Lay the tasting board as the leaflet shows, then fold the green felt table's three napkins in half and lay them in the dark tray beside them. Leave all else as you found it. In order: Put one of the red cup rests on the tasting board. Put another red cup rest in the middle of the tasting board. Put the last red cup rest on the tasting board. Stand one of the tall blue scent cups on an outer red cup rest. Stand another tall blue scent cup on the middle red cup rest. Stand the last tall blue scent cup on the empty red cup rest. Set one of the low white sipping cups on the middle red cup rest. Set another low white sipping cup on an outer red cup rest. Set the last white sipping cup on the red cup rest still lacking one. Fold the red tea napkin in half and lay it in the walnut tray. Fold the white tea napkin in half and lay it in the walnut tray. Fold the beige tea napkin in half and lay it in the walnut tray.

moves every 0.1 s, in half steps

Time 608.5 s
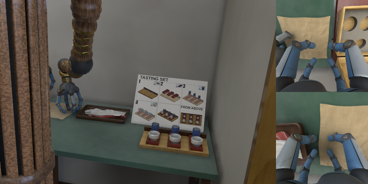C517 R405652633513599497446509584054t500463679i538500678m500537679r463500679e439560542 L356627645500600500416500446068t500543679i543500679m500457679r456500679e344575542

Rt500512500i489500500m500489500r513500499
Rt500511500i489500500m500489500r511500499
Rt500505500i491500500m500496500r505500500
Rt500504500i496500500m500495500r504500500
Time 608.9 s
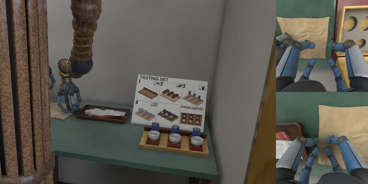C517 R405652633513599498446509584033t500474679i526500679m500527679r474500679e439560542 L356626645500600500416500446068t500543679i543500679m500457679r456500679e344575542

Rt500502499i499500499m500498499r502500499
R502502496t500508496i491500495m500489495r511500495
R503504497t500513493i482500490m500481490r519500490
R502502499t500514493i480500489m500479489r520500489
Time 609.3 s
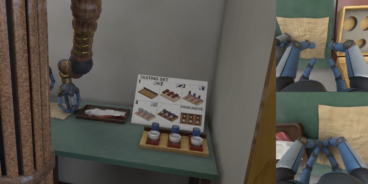C517 R406653633514599497446510584009t500485674i514500672m500513672r487500672e439560542 L356627645500600500416500446068t500543679i543500679m500457679r456500679e344575542

R502502499i487500493m500486492
R500504497t500489506i513500508m499513507r487501507
R502504496t500492504i512501507m499509505r492501505
R503504497t500497502i505501504m499503503r497501503
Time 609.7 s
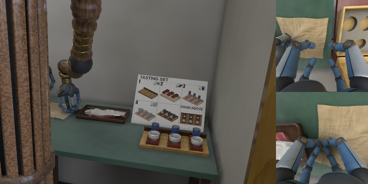C517 R405654633514599498446509584017t500480677i516499674m501516674r481500676e439559542 L356626645500600500416500446068t500543679i543500679m500457679r456500679e344575542

Rt500502499i500501500r504500498
Ri501501501r504500498
Rt500500501i502501502m499502502r501500500
Rt500498502i504501503m499504503r498500502
Ri505501503m500506503r496500502
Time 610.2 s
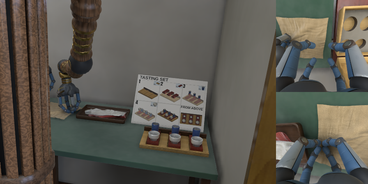C517 R405654633513599498446509584013t500482677i516499674m501514674r483500676e439559543 L356626645500600500416500446068t500543679i543500679m500457679r456500679e344574542

hold
Ri506501503m499506503r498500501
Rt500497501r499500501
Ri506501504m499506504
Rr498500501
Rt500498501
Ri507500504
Rt500499501
Rm499507504
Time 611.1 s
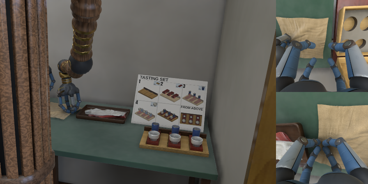C517 R405654633513599498446509584016t500480678i516499675m501515675r480500678e439559543 L356626645500600500416500446068t500543679i543500679m500457679r456500679e344574542

L502500499501500502500
L500504497501502504500
L499508498502502506500
L499508498502502506500
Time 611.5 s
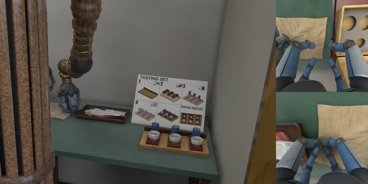C517 R405654633513599498446509584016t500480678i516499675m501515675r480500678e439559543 L356628645497600501415498447068t500543679i543500679m500457679r456500679e344575542

L499508498501502507500
L499508498501502507500
L499508498502502506500
L499510498503502507500
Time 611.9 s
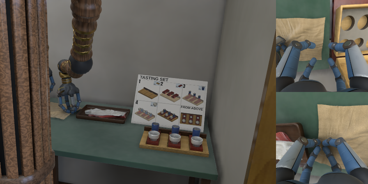C517 R405654633513599498446509584016t500480678i516499675m501515675r480500678e439559543 L355630645492600502414494449068t500543679i543500679m500457679r456500679e344575541

L499510498503502507500
L499508498502502506500
L497508500502502506500
L500508500502504506500
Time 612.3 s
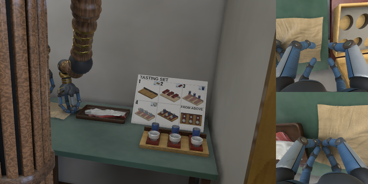C517 R405654633513599498446509584016t500480678i516499675m501515675r480500678e439559543 L354633645488599504414491450068t500543679i543500679m500457679r456500679e345575540

L499510498502504509500
L499510498502502509500
L500510497502502506500
L499508498502502506500
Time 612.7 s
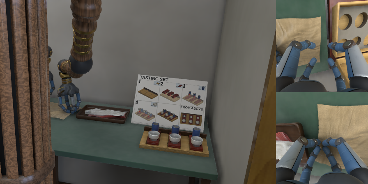C517 R405654633513599498446509584016t500480678i516499675m501515675r480500678e439559543 L354635645482598505413487452068t500543679i543500679m500457679r456500679e345576540

L499508498502502506500
L500510500
L499510498500500503500
L499510498501500504500
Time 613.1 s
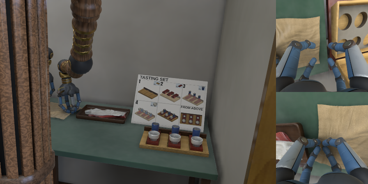C517 R405654633513599498446509584016t500480678i516499675m501515675r480500678e439559543 L353637645479598506414485452068t500543679i543500679m500457679r456500679e345576539

L500510497
L500510497
L502508499
L502508499
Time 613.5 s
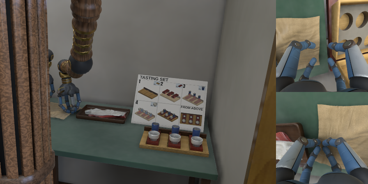C517 R405654633513599498446509584016t500480678i516499675m501515675r480500678e439559543 L353640645479597506414484452068t500543679i543500679m500457679r456500679e345576539

L500510497
L499510498
L499510498
L502510499
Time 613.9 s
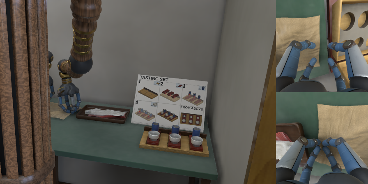C517 R405654633513599498446509584016t500480678i516499675m501515675r480500678e439559543 L352642645479597506414484452068t500543679i543500679m500457679r456500679e345576539

L502510499
L502508499
L500508497
L500510497
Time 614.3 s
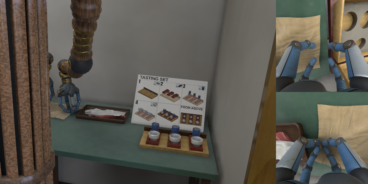C517 R405654633513599498446509584016t500480678i516499675m501515675r480500678e439559543 L352645645479597506414484452068t500543679i543500679m500457679r456500679e345576539

L499510498
L500510500
L502510499
L502510499
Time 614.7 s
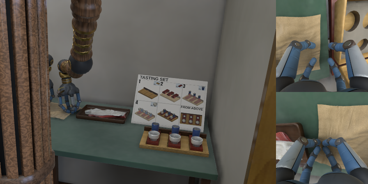C517 R405654633513599498446509584016t500480678i516499675m501515675r480500678e439559543 L352647645479597506414484452068t500543679i543500679m500457679r456500679e345576539

L500508497
L500506497
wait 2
L502498499
L502500499
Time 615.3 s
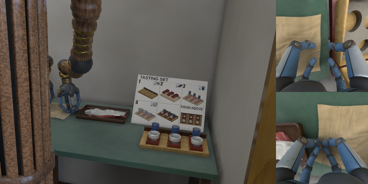C517 R405654633513599498446509584016t500480678i516499675m501515675r480500678e439559543 L352649645479597506414484452068t500543679i543500679m500457679r456500679e345576539

L500502500
L500504500
L502504499
L500506497
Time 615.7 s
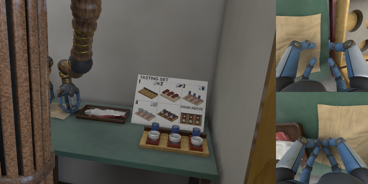C517 R405654633513599498446509584016t500480678i516499675m501515675r480500678e439559543 L352650646479597506414484452068t500543679i543500679m500457679r456500679e345576539

L500506497501502502500
L502504499
L502504499
L502504499
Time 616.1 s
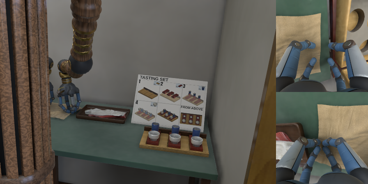C517 R405654633513599498446509584016t500480678i516499675m501515675r480500678e439559543 L352651646478597507413484453068t500543679i543500679m500457679r456500679e345576539

L500504497
L499504498i501500500
L499504498
R502498499 L502498499
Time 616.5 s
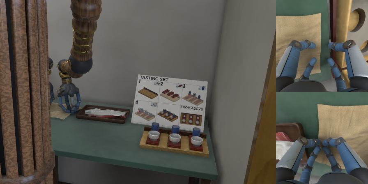C517 R405654633513599498446509584016t500480678i516500675m501516675r480500678e439559543 L352652646478597507413484453067t500543679i543500678m500457678r456500679e345576539

Lm500499501
Li501500501
Li501499501
hold
L500500497
Rt500498501i506501503m499507503r497500501
Ri508501503m499509503 L500502497
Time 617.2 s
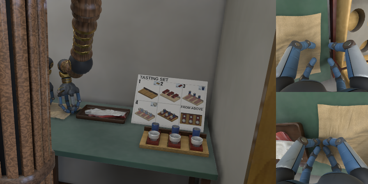C517 R405653634513599498446509584020t500478679i518499676m500517676r479500678e439559543 L352652646478597507413484453068t500543679i543500679m500457679r456500679e345576539

Ri509501504m499510504 Lm500499500
Rt500499500i509501504m499510504 L500504497
Ri509501504m499510504 Li502500501
Ri510501504
R500504497i510501504m500510504
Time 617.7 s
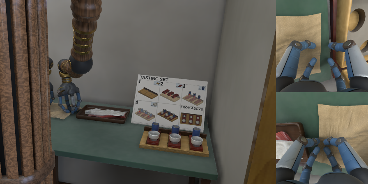C517 R406653634513599498446509584025t500477679i521500677m500521677r477500679e439559543 L352652646478597507413484453067t500543679i543500679m499457679r456500679e345576539

Ri510501504m500510504 Lm501498501
Ri510501505m500510505 Li503499501
Ri511501505m500510505
hold
Rm500510504 Li502499501m501499501r501500500
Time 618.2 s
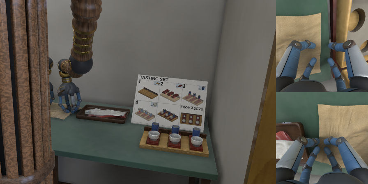C517 R406653634513599498446509584027t500476679i522500678m500523678r477500679e439559543 L352652646478597507413484453067t500543679i543500679m500457679r456500679e345576539

Ri511501504 Lt500495500i496500500m501504500r506500500
Rm500511505 L503504497m500505500r510500500
Ri512501505 Lt500495500i495500500m500505500r505500500
L503504497t500495500i496499500m500504500r506500500
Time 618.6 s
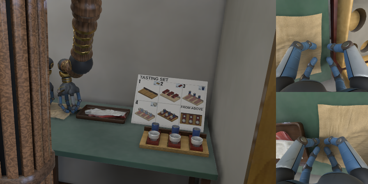C517 R406653634513599498446509584027t500476679i523500678m500523678r477500679e439559543 L352652646478597507413484453057t500538679i539501678m499461679r463500679e345576539

L505504496t500495500i496499500m501504500
L505504496500500500500i496499501m501504501
Rm499511505 L505502496t500498499i498499499m501502499r504500498
L505504496t500493497i491499496m501510496r512500495
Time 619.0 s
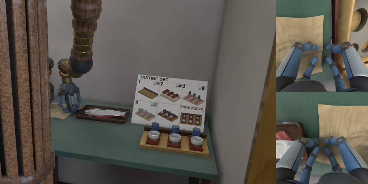C517 R406653634513599498446509584027t500476679i523500679m500523679r477500679e439559543 L353652645479597507413484453048t500533678i534501678m499466678r468500678e345576539

Ri512501505 Lt500500501i499499500m501501500r499500500
Lt500502501i501499502m501499502r496500502
Rm499512505
Li504500502m501496502
Li504500502m500496502r500501500
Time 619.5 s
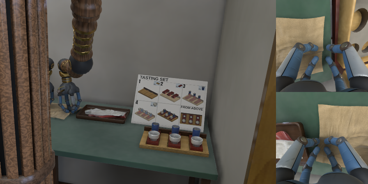C517 R405652634513599498446509584027t500476679i524500679m500523679r477500679e439559543 L353652645479597507413484453045t500534679i531500677m500469678r466500679e346576539

L503502497t500494501i497500502m500503502r506500500
L505502496t500489500i491500501m500509501r512500500
L505504496t500488500i490500501m500510501r512500500
L505504496t500496498i496499498m501505498r505500498
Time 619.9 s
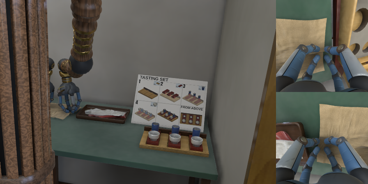C517 R406652634513599498446509584027t500476679i524500679m500523679r477500679e439559543 L354652645479597507413484453026t500523679i523501679m499478679r477500679e346576539

Rm499512504 Lt500488494i483499491m501517491r518500490
L505502496t500479488i471499482m501529482r529500481
Lt500475485i466500477m500534477r534500477
Rm500512504 L505500496t500508506i512499507m501488507r489499508
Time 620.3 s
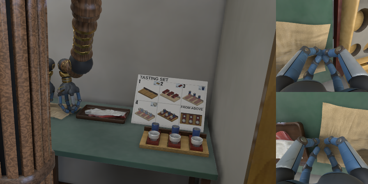C517 R405652634513599498446509584028t500476679i524500679m500524679r477500679e439559543 L355653645478597507413484453003t500511673i510502672m499489673r491501671e346576538

L505502496t500506504i506498504m502496503r493499505
Rm500511504 L506502498t500495498i491499496m501511494r508499496
L506502498t500502502i504500503m500497503r496500503
Rm500510504 Lt500498499i498500499m500502499r503500499
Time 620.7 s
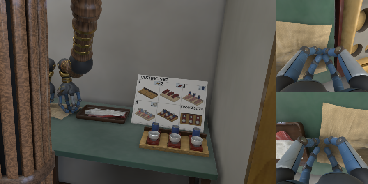C517 R405652634513599498446509584029t500476679i524500679m500525679r477500679e439559543 L356654644478597507413484453009t500515677i514501675m499487675r486500676e346576538

L503502497t500491495i488499492m501513492r514500492
Lt500503502i505499504m501494504r495500503
Rm500509504 Lt500506504i507498505m501492505
Lt500507504i509498506m502490506r492500505
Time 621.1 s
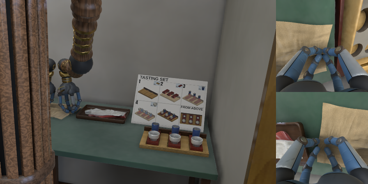C517 R405652634513599498446509584029t500476679i524500679m500525679r477500679e439559543 L356653644478597507413484453012t500518679i514501676m499487676r483500678e346576538

L500502497t500503501i509498505m501490505r496500502
Lt500497500i505498504m501494504r502500500
Lt500494499i500499502m500500502r507500499
Rm501508504 Lt500494500i499499502m500501502
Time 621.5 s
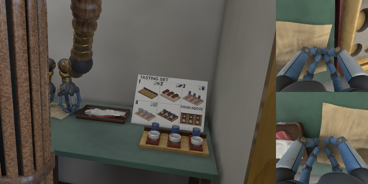C517 R405652634513599498446509584029t500476679i524500679m500525679r477500679e439559543 L356653644479597507413484453010t500515679i514501678m499486678r484500679e346576539

L502506496t500495500i498499502m500502502r506500500
L500504497t500495500i497499501m501503501r505500500
Ri511501504 Lt500494499i496498500m501504500r506500499
Rm500507504 Lt500493499i495498500m501505500r508500499
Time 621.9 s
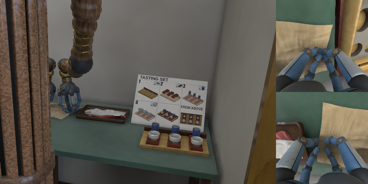C517 R406652634513599498446509584029t500476679i524500679m500525679r477500679e439559543 L356653644479597507413484453005t500513681i512502679m498488679r487499681e346576539

Lt500497499i500498500m502500500r510501500
L499506498t500492496i493498497m502507497r512501496
Rm500507503 L497504497t500480489i477498486m502523486r527501482
Lt500471480i463498473m501536473r539501467
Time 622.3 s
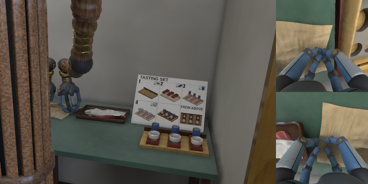C517 R405652634513599498446509584028t500476679i525500679m500524679r477500679e439559543 L356653644479597507413484453002t500510680i511502679m499489680r489498682e346576538

Lt500468477i459498467m501541467r544501461
Ri509502503 Lt500469478r544502463
L500504497r543502464
hold
hold
Rm501507503 L502504496
Ri508502504
Rm501507502
Ri507502503 L502504496
Rm501507502
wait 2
R502506496 L502502496
R502504496 L502500496
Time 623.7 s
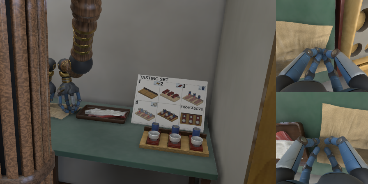C517 R405652634513599498446509584029t500476679i524500679m499525679r477500679e439559543 L357653644478597507413484453001t500510680i511502679m499489679r489498681e346576538

R501498494i507501504m502505503 L502494496
R501494494 L500490497
R501488494 L500484497
R499484493i503499501m500501500 L500480497t500475483i466498475m501535475r537502472
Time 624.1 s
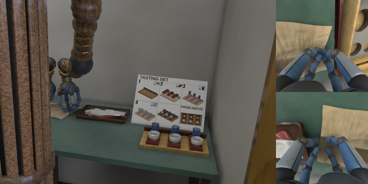C517 R405651633513599497446509584033t500476679i530501682m501529681r477500679e439560542 L357651644479597507413484453001t500510680i511502679m499489679r489498681e346577538

R499482493499502498500i498499499m499496498 L500480497499500496500t500480488i473498483m501527483r529502480
R501482492i494499497m499495498 L500480497497500490500t500484491i479498487m501522487r524502485
R501480494500500500500i494499497m499496498 L500482497496500488500
R501482492 L503482497497500490500
